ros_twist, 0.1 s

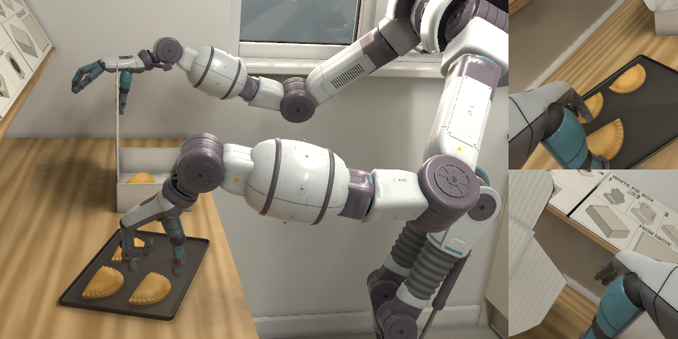R 974 -158 1052, 45 16 -88, 84 27 48, 119, tips 21 -14 152, 30 130 154, 6 130 154. L 710 583 919, -8 1 -100, -97 23 8, 46, tips 22 -13 153, 22 -103 155, 9 -55 93. Base. Camera 567 1622 1507, -4 -94 -34, -100 1 6

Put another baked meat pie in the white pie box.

right_twist: {linear: {x: 0.000, y: 0.000, z: 0.000}, angular: {x: 0.00, y: 0.00, z: 0.00}}
right_gripper: {position: 0.119}
right_thumb: {thumb_x: 0.000, thumb_y: 0.000, thumb_z: 0.000}
right_index: {index_x: 0.000, index_y: 0.000, index_z: 0.000}
right_middle: {middle_x: 0.000, middle_y: 0.000, middle_z: 0.000}
left_twist: {linear: {x: 0.014, y: 0.000, z: -0.110}, angular: {x: 0.00, y: 0.00, z: 0.00}}
left_gripper: {position: 0.046}
left_thumb: {thumb_x: 0.000, thumb_y: 0.000, thumb_z: 0.000}
left_index: {index_x: 0.000, index_y: 0.000, index_z: 0.000}
left_middle: {middle_x: 0.000, middle_y: 0.000, middle_z: 0.000}
cmd_vel: {linear: {x: 0.000, y: 0.000}, angular: {z: 0.00}}
